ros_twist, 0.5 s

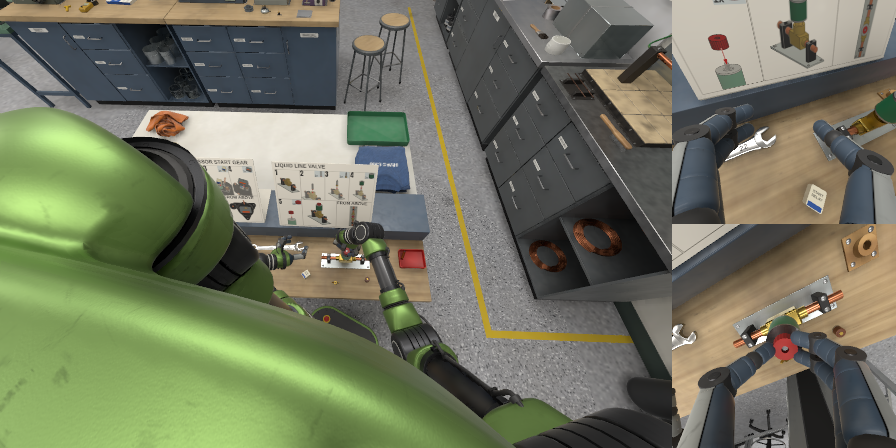R 395 148 932, -1 -2 -100, 10 -100 2, 17, tips 0 -18 145, 12 16 146, -12 17 146. L 318 345 931, 82 1 -58, 2 -100 0, 65, tips 0 42 145, 12 -41 147, -12 -40 146. Base. Head 29 63. Camera 87 32 1818, 40 22 -89, 48 -88 0

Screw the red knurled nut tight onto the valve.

right_twist: {linear: {x: 0.000, y: -0.001, z: 0.001}, angular: {x: 0.00, y: 0.00, z: -0.30}}
right_gripper: {position: 0.022}
right_thumb: {thumb_x: 0.000, thumb_y: -0.031, thumb_z: 0.010}
right_index: {index_x: 0.000, index_y: 0.020, index_z: 0.006}
right_middle: {middle_x: 0.000, middle_y: 0.026, middle_z: 0.007}
left_twist: {linear: {x: 0.000, y: 0.000, z: 0.000}, angular: {x: 0.00, y: 0.00, z: 0.00}}
left_gripper: {position: 0.066}
left_thumb: {thumb_x: 0.000, thumb_y: 0.000, thumb_z: 0.000}
left_index: {index_x: 0.000, index_y: 0.000, index_z: 0.000}
left_middle: {middle_x: 0.000, middle_y: 0.000, middle_z: 0.000}
cmd_vel: {linear: {x: 0.000, y: 0.000}, angular: {z: 0.000}}
head: {pan: 0.00, tilt: 0.00}
